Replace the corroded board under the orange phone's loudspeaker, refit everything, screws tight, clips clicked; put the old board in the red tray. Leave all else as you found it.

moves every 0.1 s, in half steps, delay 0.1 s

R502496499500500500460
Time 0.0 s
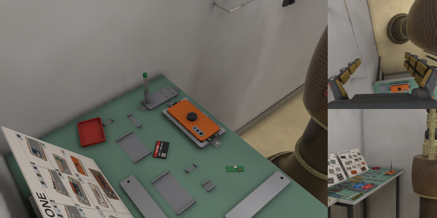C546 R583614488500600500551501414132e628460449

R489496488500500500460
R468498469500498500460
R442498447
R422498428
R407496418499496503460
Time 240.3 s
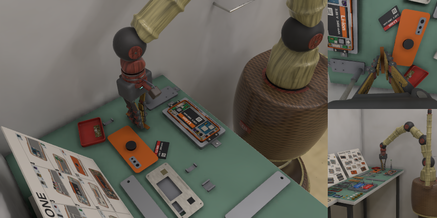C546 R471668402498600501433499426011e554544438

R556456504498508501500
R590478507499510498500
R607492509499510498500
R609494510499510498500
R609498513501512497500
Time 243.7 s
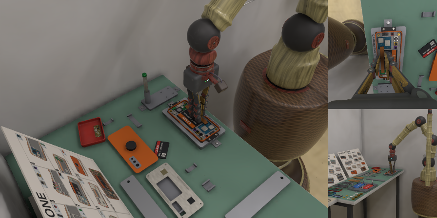C546 R517667406500600500420499440015e586532449

R502492504
hold
hold
hold
R505494518
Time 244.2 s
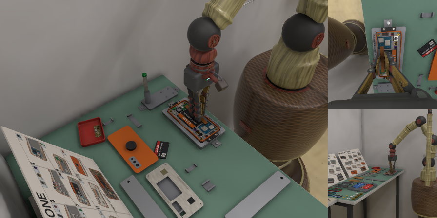C546 R517666406500600500420499440016e587531449

R508492532
R507496526
R504506512
R501510502
R501510502
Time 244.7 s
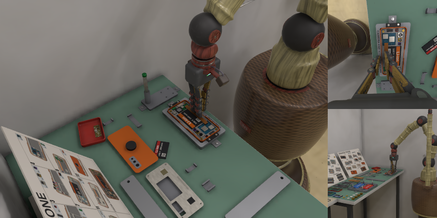C546 R519666410499600499420499440015e589531451

R504512503
R507516505
R507518505
R507520505
hold
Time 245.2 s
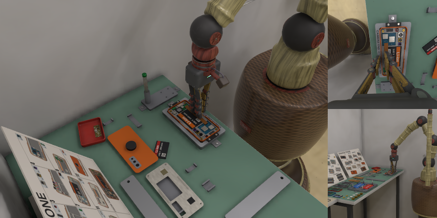C546 R518667410498600499420498440015e588531451

hold
R507508505
R504496503
R501488502
R501480502
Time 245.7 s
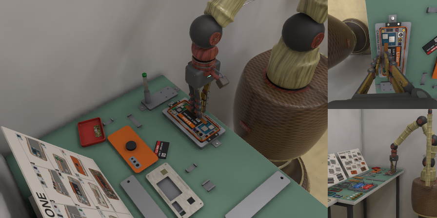C546 R518667410499600499420499440015e588531451

hold
hold
hold
hold
R494484480495500498540
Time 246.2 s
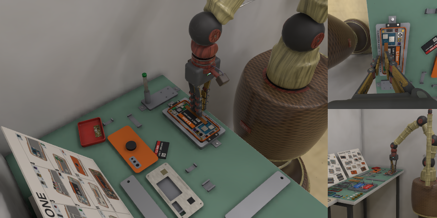C546 R518665410500600500420499440015e589531452

R487472457490500494540
R476476429485498492540
R470490405481498490540
R465496392477498487540
R465496390476500488540
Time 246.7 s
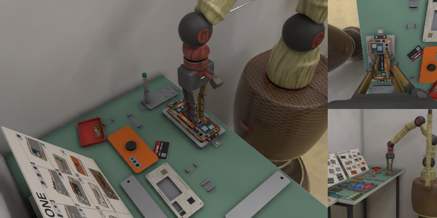C546 R514661395505599490421498439025e583532447

R464496388474500489540
R466498389474498489538
R466500389476498488500
R465500392476500488500
R467504400477500490500
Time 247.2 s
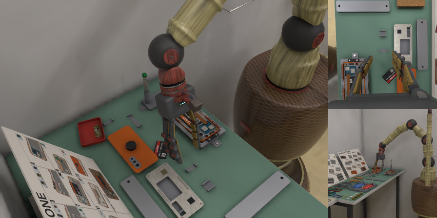C546 R504662365517594471421495438069e566539434

R473508415479500491500
R481514438483500493500
R487516462486502496500
R494512485492502497500
R499502498
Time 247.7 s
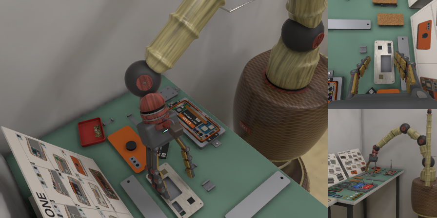C546 R497665344524587457421492439080e554549425

hold
hold
hold
hold
hold
hold
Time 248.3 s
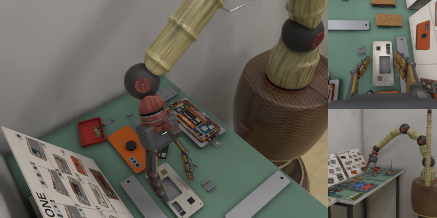C546 R497666344524586456421491440080e553549425

R498512501498502501500
R496524500498504501500
R498520501
hold
R502496504500500500500
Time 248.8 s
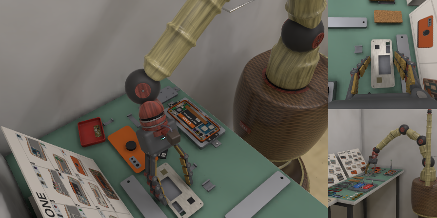C546 R497670343523586455420491441080e552551424

hold
R501496502500500500490
hold
hold
hold
hold
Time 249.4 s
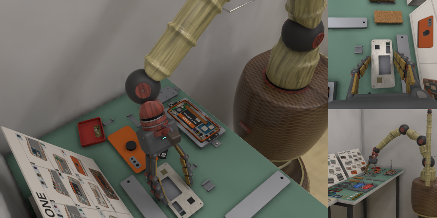C546 R497670343524586455420491441075e552551424

hold
R501494506
R503476514500500500496
R509458529
R517456559
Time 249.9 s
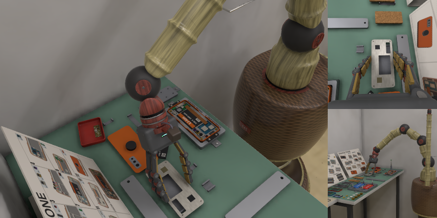C546 R497667345523586455420491441073e553550425

R525470586
R527482603
R528492609
R530496608502498499500
R530498608502496499500
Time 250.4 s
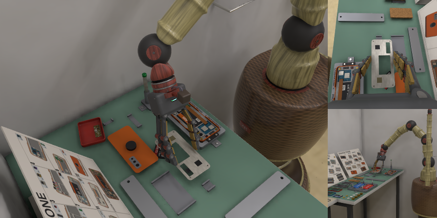C546 R504662369523586454420490441073e562541438

R530500608
R529500607
R527504594
R522506581
R516510560
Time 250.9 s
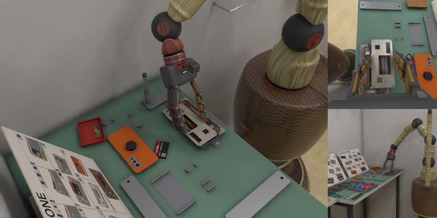C546 R511662396523586454420490440073e571536450

R511514542
R507510521502498499500
hold
hold
hold
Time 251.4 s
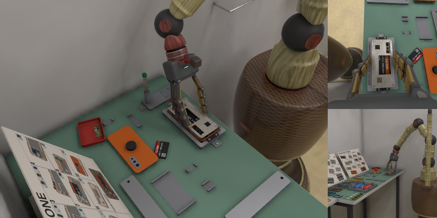C546 R513665403524586455421491440073e572536453

hold
R503502501
R503506501
R503506501
R503504501
R503504501
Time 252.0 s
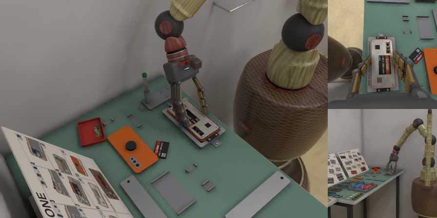C546 R513666403524586455421491440073e572536453

R501504502
R501502502501500502500
hold
hold
R501498502500500500500
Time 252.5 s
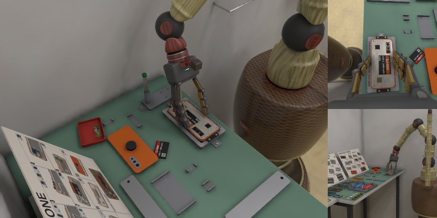C546 R513667403524586456421491440073e571536453

hold
hold
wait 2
R501496502
hold
hold
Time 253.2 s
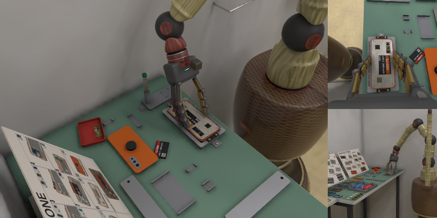C546 R513667403524586456421491440073e571536453

R501498502500500500510
R501498502500500500508
hold
hold
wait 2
R503496501
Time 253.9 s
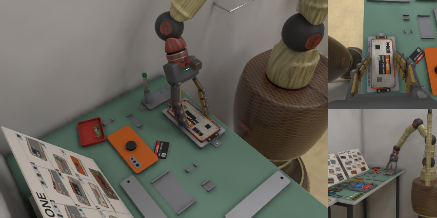C546 R513667403524586456421491440082e571537453

R503492501
R503490501
R501486502
R501486502
hold
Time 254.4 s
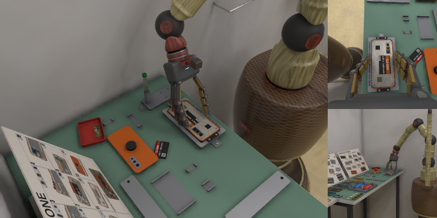C546 R514665403524586456421491440082e572536453

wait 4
R503496501
hold
hold
R500494500501498502462
R500472500502488504500
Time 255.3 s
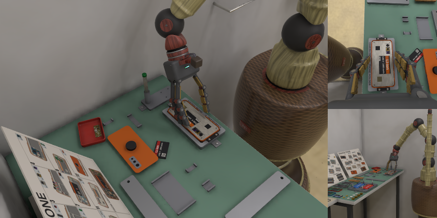C546 R514664403524586456421491440082e573536453

R500446500505476504500
R496422502511460508500
R490410503515444512500
R478408509515436515500
R466416520514436518500
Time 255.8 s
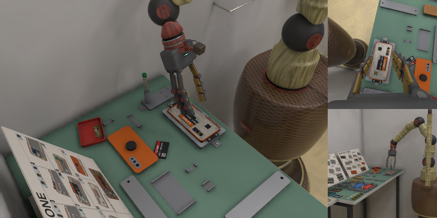C546 R512650403529591470442492419061e577532452

R448434534512436519500
R437450543510434519500
R428470547506434520500
R425484551504436520500
R426494553500436522500
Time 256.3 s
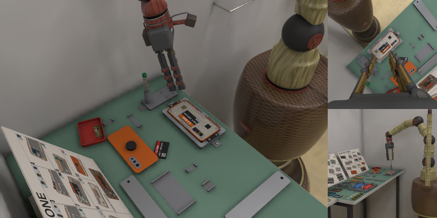C546 R498634411522597495499495400044e575531450

R428498552499436523500
R435500548498442522500
R443502541496452518500
R456502532497464515500
R472504524498474510500
